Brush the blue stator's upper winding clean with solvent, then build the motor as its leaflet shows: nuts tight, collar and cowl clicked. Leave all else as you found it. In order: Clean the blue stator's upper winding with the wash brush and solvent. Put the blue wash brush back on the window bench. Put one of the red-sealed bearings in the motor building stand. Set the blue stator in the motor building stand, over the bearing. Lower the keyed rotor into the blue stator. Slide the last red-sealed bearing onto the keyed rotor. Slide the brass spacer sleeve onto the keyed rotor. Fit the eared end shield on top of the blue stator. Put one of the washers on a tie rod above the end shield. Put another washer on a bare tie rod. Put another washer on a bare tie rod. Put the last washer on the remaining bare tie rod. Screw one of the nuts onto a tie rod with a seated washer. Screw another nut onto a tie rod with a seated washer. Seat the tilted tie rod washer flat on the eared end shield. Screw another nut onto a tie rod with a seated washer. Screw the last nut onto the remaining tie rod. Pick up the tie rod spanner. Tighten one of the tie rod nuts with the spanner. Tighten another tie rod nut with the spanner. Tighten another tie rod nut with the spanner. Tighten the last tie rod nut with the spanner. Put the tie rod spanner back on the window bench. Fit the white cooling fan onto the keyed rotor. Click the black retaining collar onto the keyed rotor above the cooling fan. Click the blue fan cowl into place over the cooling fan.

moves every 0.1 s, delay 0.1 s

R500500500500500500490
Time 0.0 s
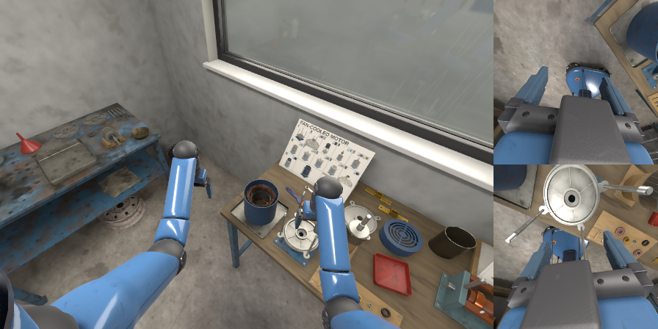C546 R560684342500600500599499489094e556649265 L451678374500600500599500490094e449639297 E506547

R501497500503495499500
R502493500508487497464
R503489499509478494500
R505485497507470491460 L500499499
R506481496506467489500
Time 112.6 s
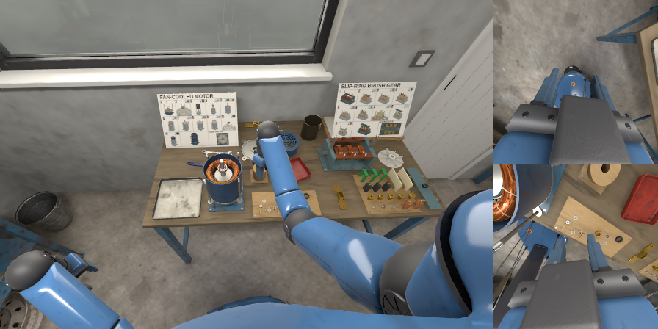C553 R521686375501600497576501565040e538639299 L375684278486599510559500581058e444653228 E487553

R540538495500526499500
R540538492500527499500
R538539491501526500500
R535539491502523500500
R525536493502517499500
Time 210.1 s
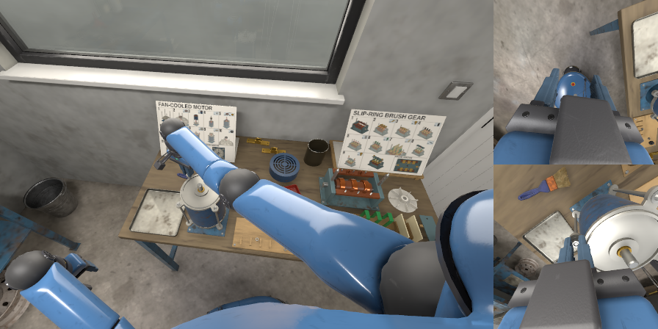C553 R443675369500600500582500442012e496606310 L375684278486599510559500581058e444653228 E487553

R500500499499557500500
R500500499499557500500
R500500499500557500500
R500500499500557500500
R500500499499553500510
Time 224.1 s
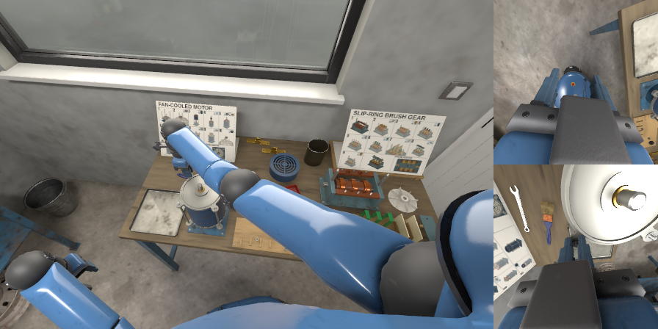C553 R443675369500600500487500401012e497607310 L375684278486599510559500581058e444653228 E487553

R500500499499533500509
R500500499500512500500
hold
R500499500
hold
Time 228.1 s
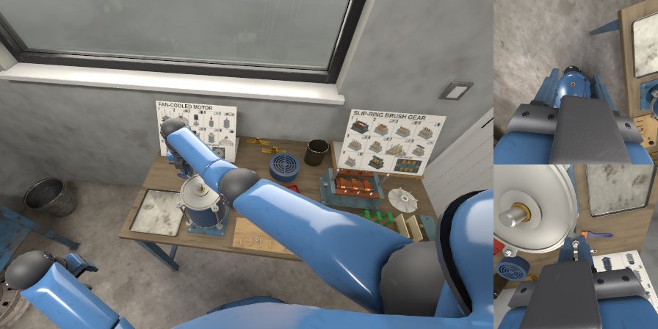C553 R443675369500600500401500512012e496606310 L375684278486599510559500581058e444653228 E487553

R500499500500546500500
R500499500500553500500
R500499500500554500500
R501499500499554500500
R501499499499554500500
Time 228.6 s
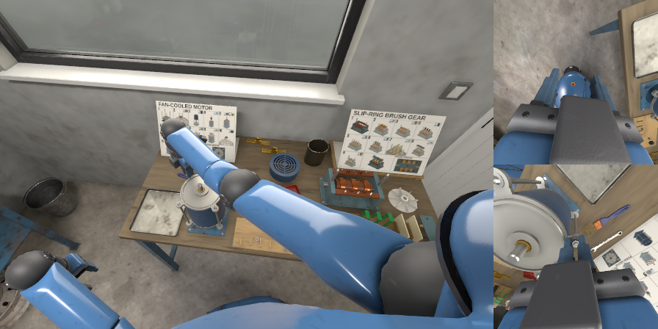C553 R443675369500600500436500577012e497607310 L375684278486599510559500581058e444653228 E487553

R501499499499553499500
R501499499499553499500
R501499499499554500500
R501499499499554500500
R501499499499553500500
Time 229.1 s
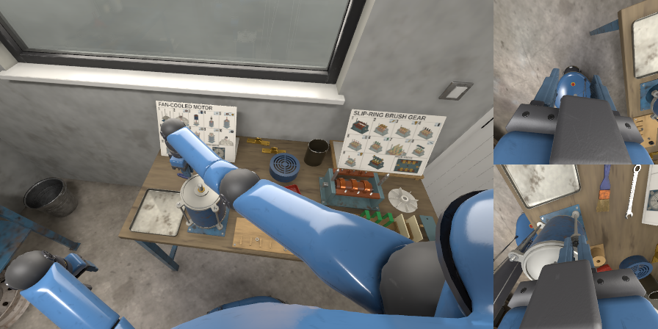C553 R443675369500600500532500595012e497607310 L375684278486599510559500581058e444653228 E487553

R501499499499553500500
R501499499499554500500
R500499499499554500500
R500499499499553499500
R500499499499553500500
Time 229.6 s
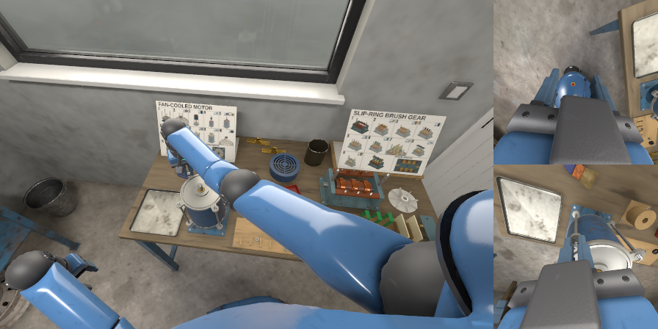C553 R443675369499600500598501522012e497607310 L375684278486599510559500581058e444653228 E487553

R500499499500554500500
R500499499500554500500
R500499499499553500500
R500498499499554500500
R500498499499554500500
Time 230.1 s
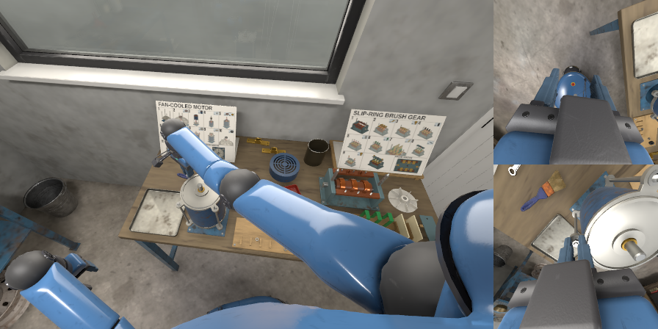C553 R443675369500600500570500428012e497606310 L375684278486599510559500581058e444653228 E487553

R500498499499552500500
R500498499500544500500
R500498499500535500500
R500498499500525500500
R500498499500517500500
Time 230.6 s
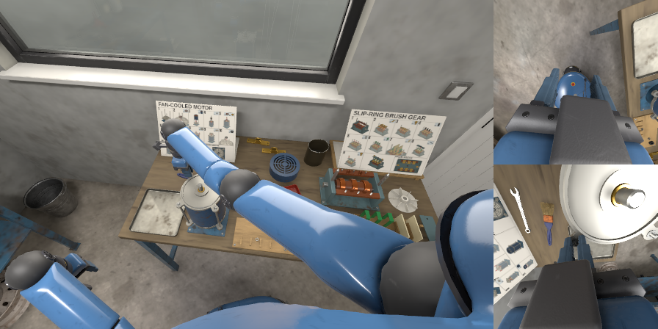C553 R443675369500600500489500401012e497607310 L375684278486599510559500581058e444653228 E487553

R500498499500509500500
hold
hold
hold
hold
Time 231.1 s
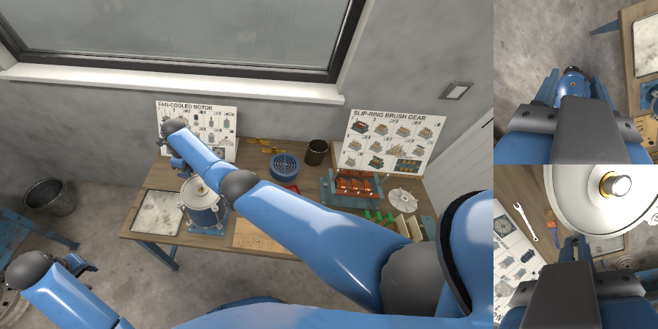C553 R443675369500600500473500404012e497607310 L375684278486599510559500581058e444653228 E487553

R500498499500500500515
hold
hold
hold
hold
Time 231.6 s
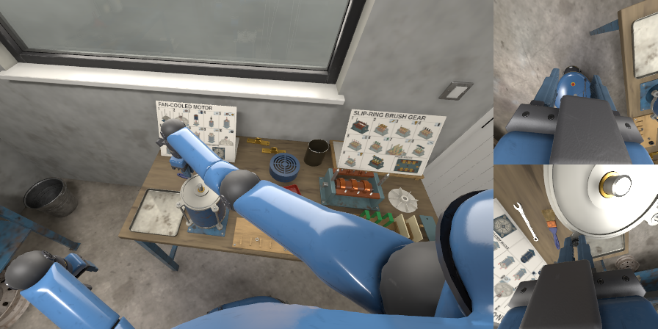C553 R443675369500600500473500404012e497607310 L375684278486599510559500581058e444653228 E487553

hold
R501497500
R501491501500499501500
R507488500502493502500
R518489498504484502500
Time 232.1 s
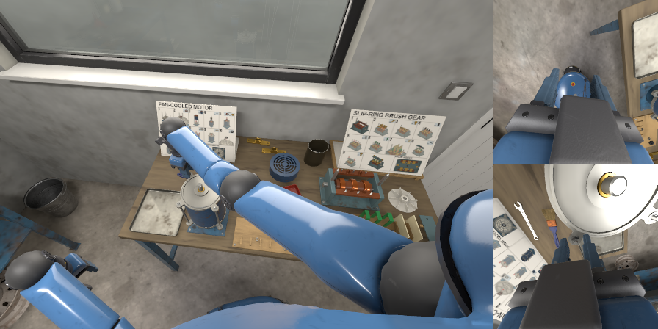C553 R443673369499600500474500403027e497608310 L375684278486599510559500581058e444653228 E487553

R530491496505474502500
R538492494505466501500
R543495493505462500500
R544496493505461499500
R544499491505461498500
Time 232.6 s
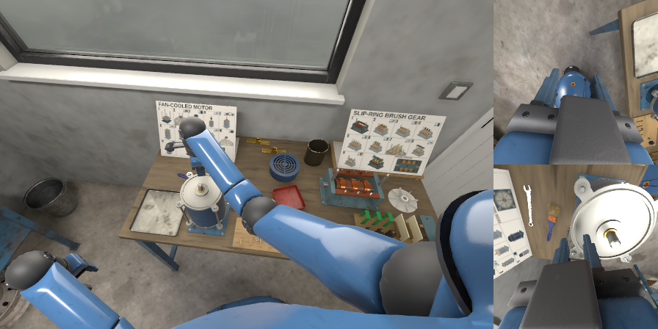C553 R459668367494600507524509403027e511627301 L375684278486599510559500581058e444653228 E487553

R544501489505461496500
R544504487505461495500
R544507485505461495500
R543513482504461495500
R540518478502462494500
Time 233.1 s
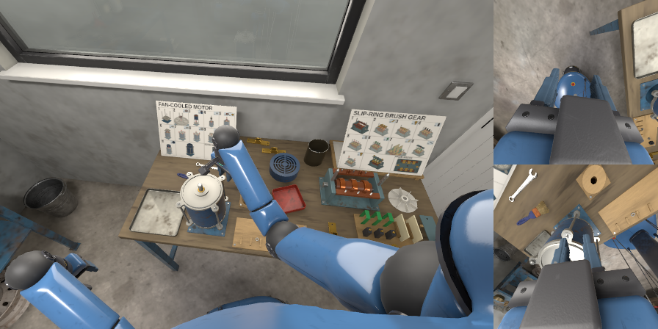C553 R483669361492599512583513446027e526641290 L375684278486599510559500581058e444653228 E487553

R536523475501462494500
R531527473501462494500
R525529472500462494500
R520530472499462494500
R516531472498461495500
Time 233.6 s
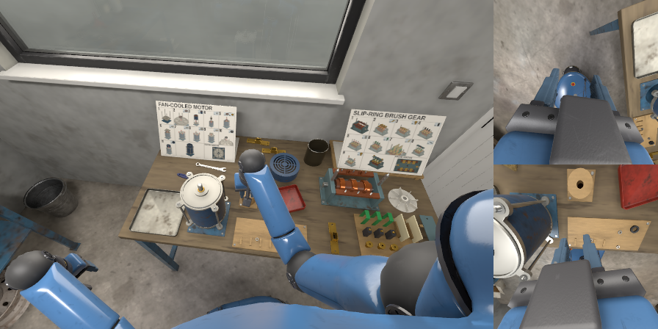C553 R501682347495599509599504516027e538649274 L375684278486599510559500581058e444653228 E487553

R513531473498461495500
R511531475498462496500
R509532475497462497500
R508534475497462497500
R507537476498462498500
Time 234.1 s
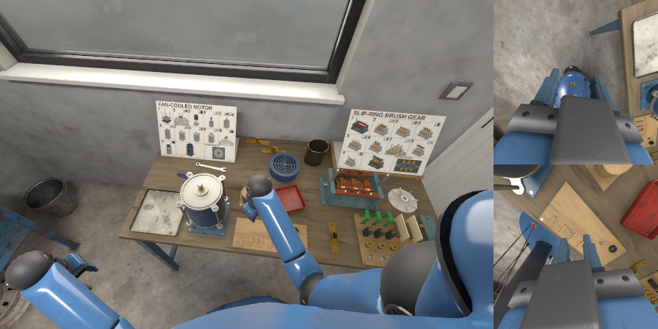C553 R509699332498600502562499578027e545652260 L375684278486599510559500581058e444653228 E487553

R506540479499466499500
R504540485500475500500
R502535491500486500500
R500526496500494500500
R500515499
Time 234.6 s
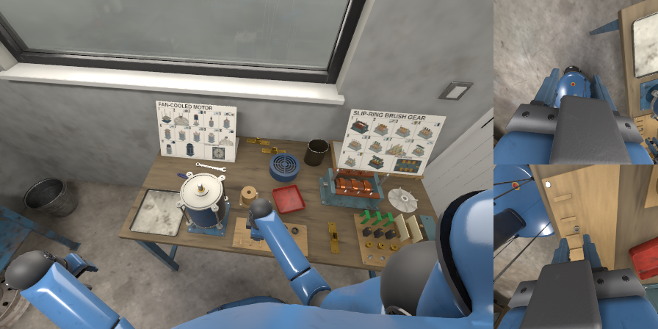C553 R511721323500600499513501599027e549653253 L375684278486599510559500581058e444653229 E487553

R500506501
hold
hold
hold
R499507501500501500500
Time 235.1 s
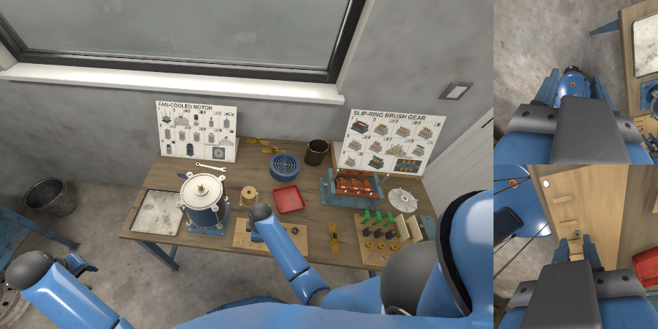C553 R511725323500600500512500599027e549653253 L375684278486599510559500581058e444653228 E487553

R498515502
R498517502
R499515501
R500512500501501500500
R500507500
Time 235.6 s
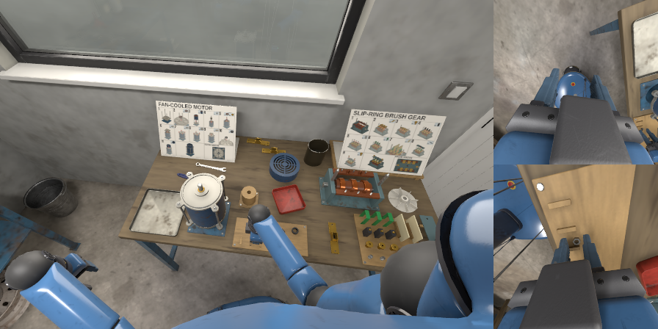C553 R511732323500600499513501599027e547653255 L375684278486599510559500581058e444653228 E487553

R500503500
hold
R500500500
R500500500500500500473
hold
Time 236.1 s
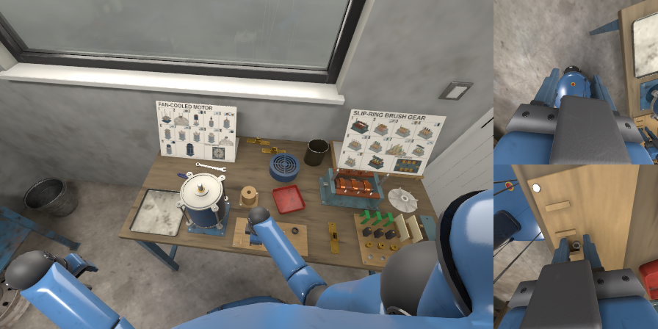C553 R511734323500600500513500599027e547653256 L375684278486599510559500581058e444653228 E487553

hold
hold
hold
hold
hold
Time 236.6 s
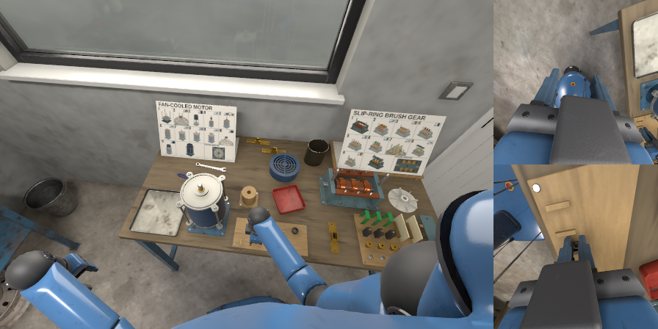C553 R511734323500600500513500599013e547653256 L375684278486599510559500581058e444653228 E487553

hold
R500492500
R498483500500499500500
R491479501500497500500
R482478501499495500500
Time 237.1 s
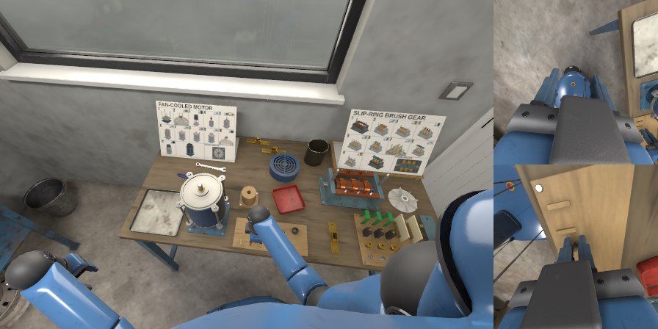C553 R510730323500600501513499599013e548653255 L375684278486599510559500581058e444653228 E487553

R474475502499493500500
R470473503500492500500
R474478503500493500500
R482485502500496501500
R492493500500498501500
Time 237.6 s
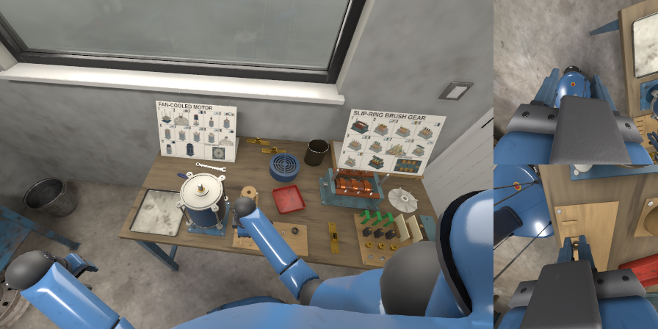C553 R497717325501600500501500600013e544652260 L375684278486599510559500581058e444653228 E487553

R498498500
hold
hold
hold
hold
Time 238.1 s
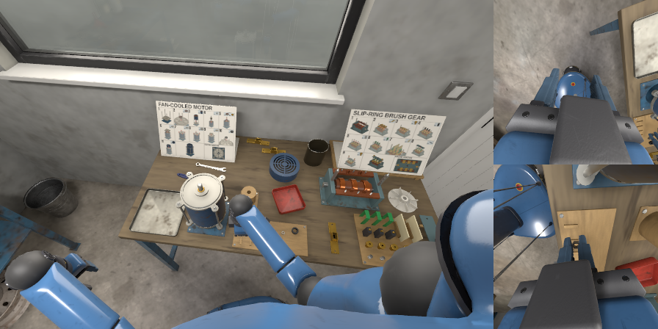C553 R495715325500600500499500600013e543652261 L375684278486599510559500581058e444653228 E487553

hold
hold
hold
B499499495
R500500500 B495497481
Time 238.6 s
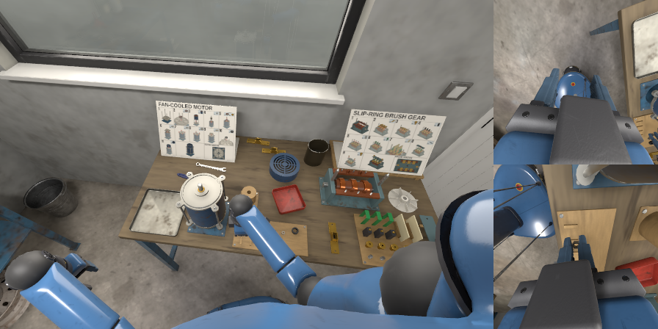C553 R495715325500600500499500600013e543652261 L375684278486599510559500581058e444653228 E487553

B491495464
B488494453
B488494453
B490495464
B495498481
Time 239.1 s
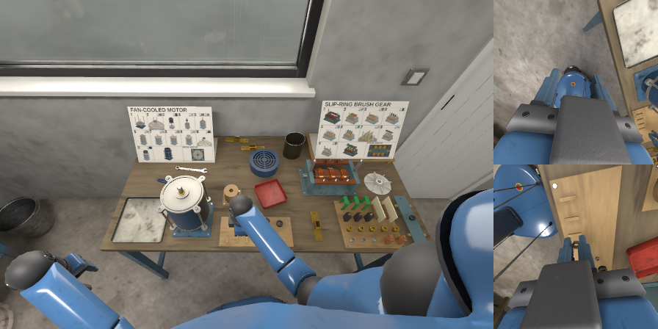C553 R495716325500600500499500600013e543652260 L375683278486599510559500581058e444653228 E487553

hold
hold
hold
hold
hold
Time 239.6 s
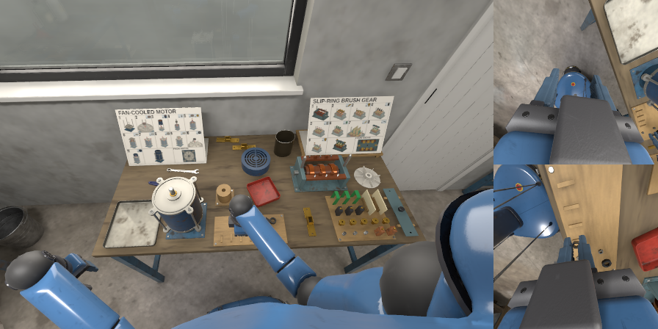C553 R496716325500600500499500600013e544652260 L376684278486599510559500581058e446653228 E487553

hold
hold
hold
hold
R493492502500492500500
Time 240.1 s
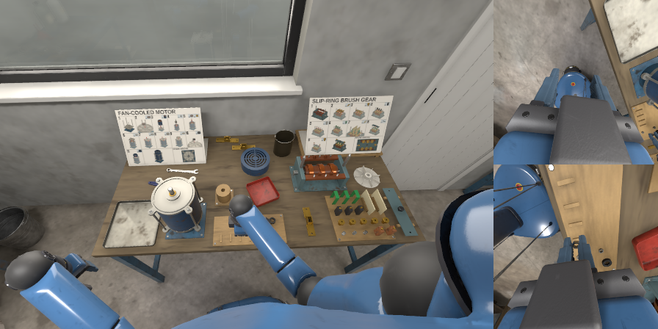C552 R495715325500600500499500600013e542652261 L375683278486598510559500581058e444653229 E487553

R486482502501482501500
R480474503502473501500
R476468503502467500500
R473464504502464500500
R473464505502463501500
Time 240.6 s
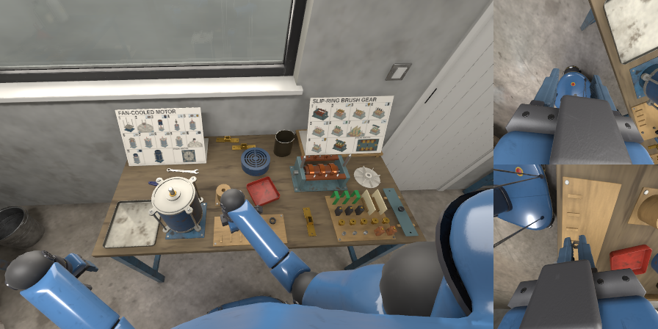C553 R487705326498600502462497592013e539651264 L375683278486598510559500581058e444653228 E487553

R473463505503463501500
R472461505504463501500
R472461504505463502500
R472463504506463502500
R471468504506463501500
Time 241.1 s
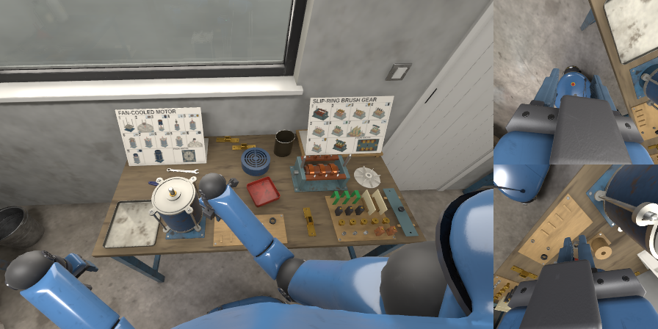C553 R472684329494600506411491545013e530648271 L375684278486599510559500581058e444653228 E487553

R471474503505464499500
R470480502504464498500
R470485501503463497500
R473490501500464495500
R477495500497469493500
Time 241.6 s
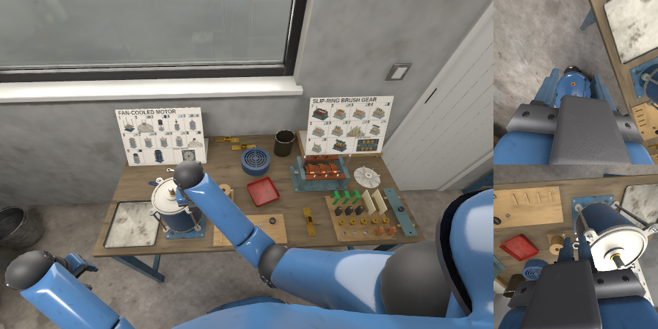C553 R455671330490599509403493475013e518643278 L375684278486599510559500581058e444653228 E487553

R486503499495480493500
R495509499495491494500
R500507499498497496500
hold
R501500499500500500500
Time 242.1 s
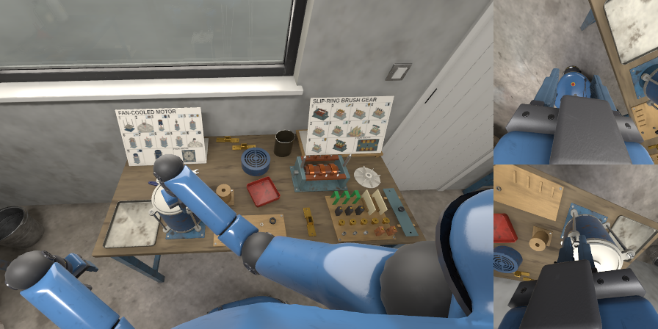C553 R449672330500600500416500445013e509637283 L375684278486599510559500581058e445653228 E487553

hold
R500499500
R497493501501500502500
R492488502503500504500
R478491501503500504500
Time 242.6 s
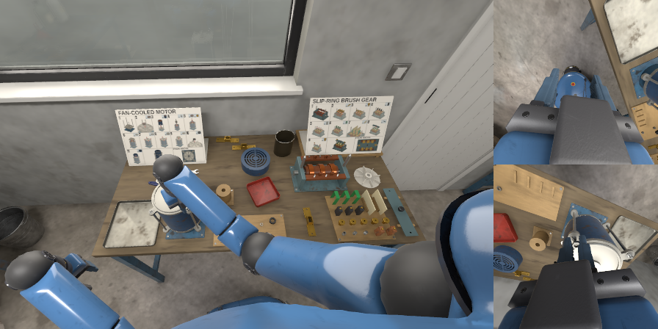C553 R448671330499600500416499445013e509637283 L375684278486599510559500581058e444653228 E487553

R463495500
R450498498499500499500
R444500496498500498500
R450501495
R462502496499500500500
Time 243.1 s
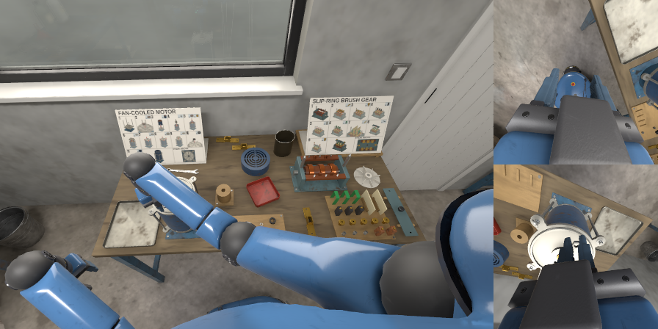C553 R427669330498600501416499445013e494625287 L375684278486598510559500581058e444653228 E487553

R479506498499500499500
R492508499
R499506499500500500500
hold
hold
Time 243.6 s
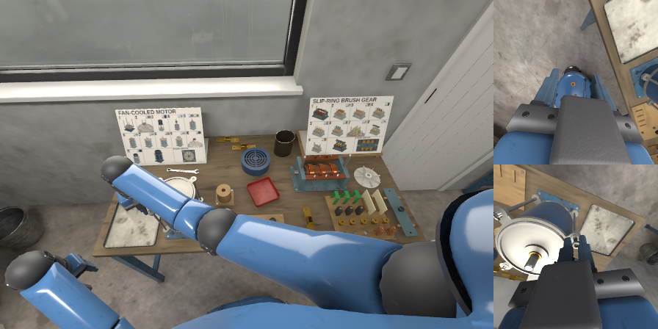C553 R416672329500600500417500445013e485614289 L375684278486599510559500581058e444653228 E487553

hold
hold
R501501500
R502503500500501499500
R502503499
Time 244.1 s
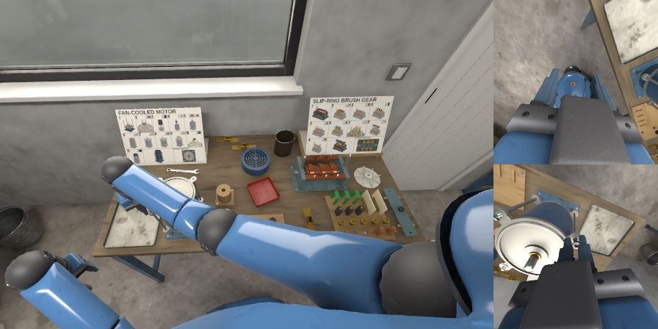C553 R416672329500600500417500445013e486615289 L375684278486599510559500581058e445653228 E487553

R500503499
R500504500
R500504500
R500503500
R500502500
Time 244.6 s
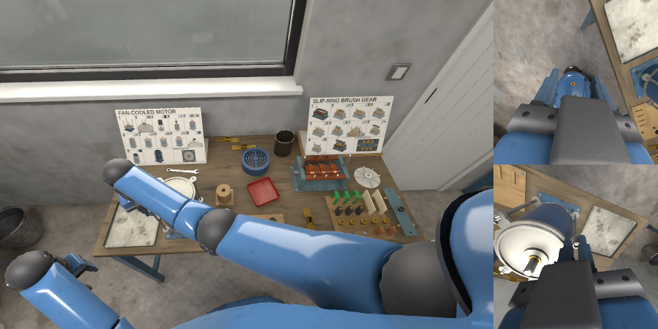C553 R416674329501600500416501446013e485614289 L375684278486599510559500581058e444653228 E487553

hold
hold
R500502500500524500500
R499502500500548500500
R499502500500556500500
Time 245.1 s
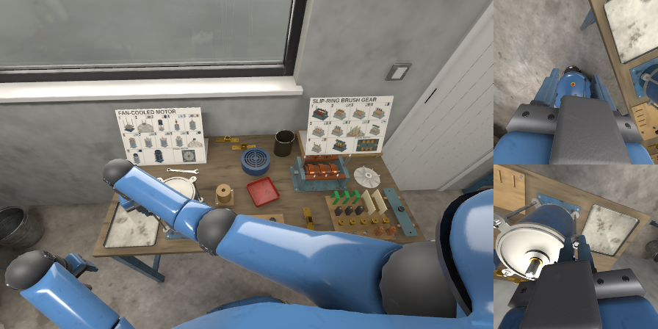C553 R416674329501600500409501458012e485614289 L375684278486599510559500581058e444653228 E487553

R499502500500557500500
R499502500500557500500
R499502501500557500500
R499502501500557500500
R500502501500557500500
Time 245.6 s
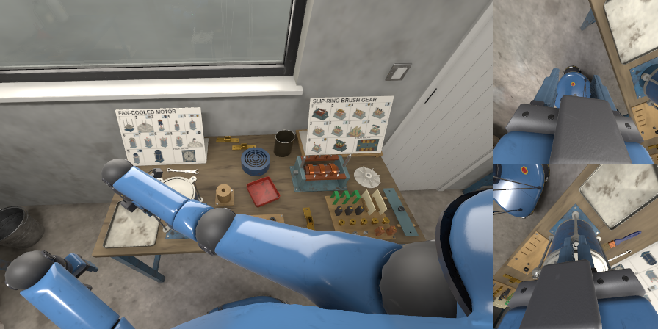C553 R415674329500600500420500560012e485613289 L375684278486599510559500581058e444653228 E487553

R500502501499558500500
R500502501499557500500
R501502501500557499500
R501502501500557499500
R501502501499557500500
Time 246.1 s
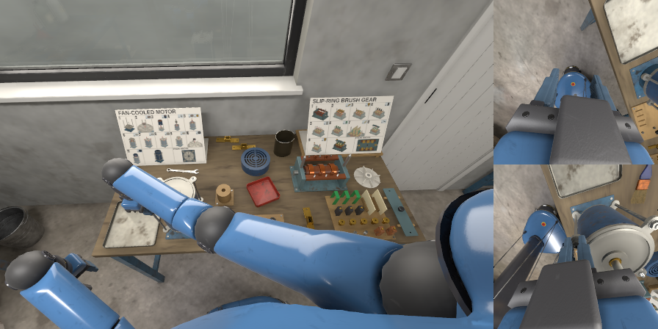C553 R415674329500600500515500599012e484613289 L375684278486599510559500581058e444653228 E487553

R502502501499557500500
R502502501500558500500
R502502500500558499500
R502502500499557499500
R502501500499557500500
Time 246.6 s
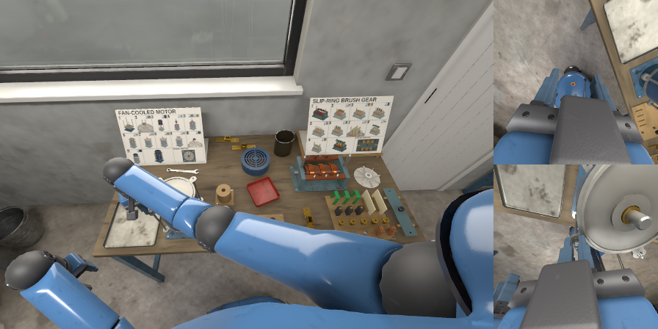C553 R416674330500600500594500533012e484613290 L375684278486599510559500581058e444653228 E487553

R502501499500557500500
R502501499500557500500
R502501498500557500500
R501501498500557500500
R501501498500557499500
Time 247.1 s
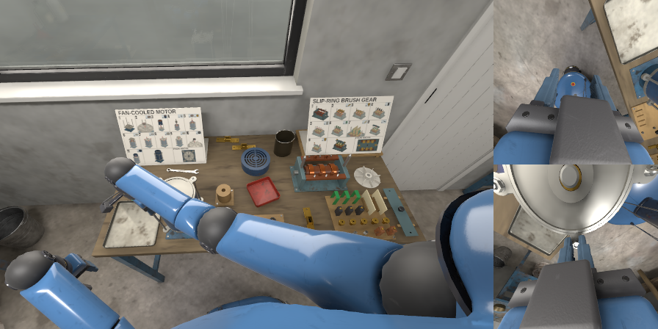C553 R417674330500600500574500432012e486614289 L375684278486599510559500581058e444653228 E487553

R501501498500556500500
R500501498500556500500
R500501498499553500500
R500501499499533500500
R500501500500511500500
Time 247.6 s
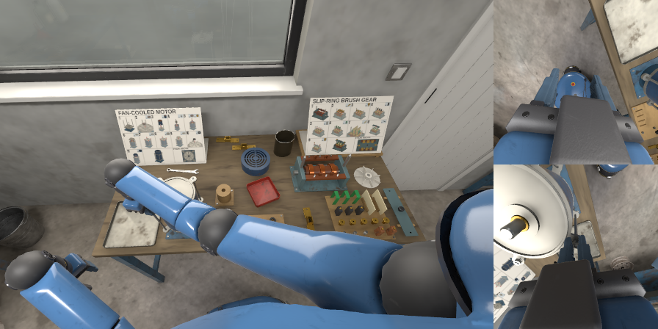C553 R417674329500600500477500403012e486615289 L375684278486599510559500581058e444653228 E487553

R500501500
hold
R500501500500500500510
R500501500500500500509
hold
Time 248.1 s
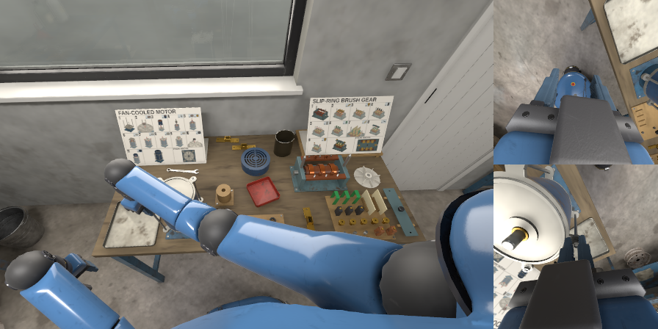C553 R417674329500600500467500406012e486615289 L375684278486599510559500581058e444653228 E487553

hold
R500500500500495500500
R500499500500475500500
R499499501500454500500
R499499501500445500500
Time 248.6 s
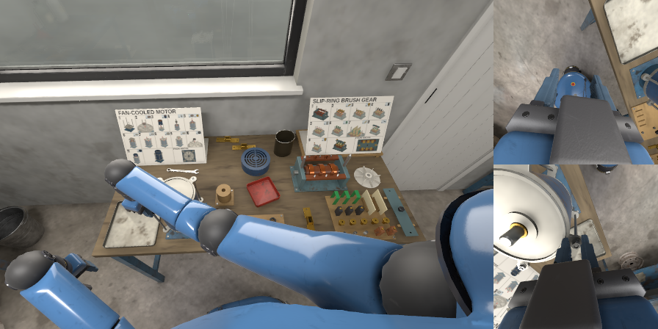C553 R417675329500600500483500401021e486615289 L375684278486599510559500581058e444653228 E487553

R499500501500443500500
R499500500500443500500
R499499499500443501500
R499499499500443501500
R500500500500443500500
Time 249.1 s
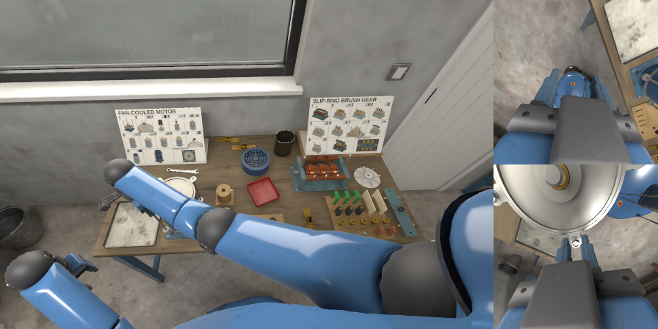C553 R416675329500600500579500438021e485614289 L375684278486599510559500581058e444653228 E487553

R501500500500443500500
R501499500500443500500
R500500500500443500500
R500500500500443500500
R500499500500443500500
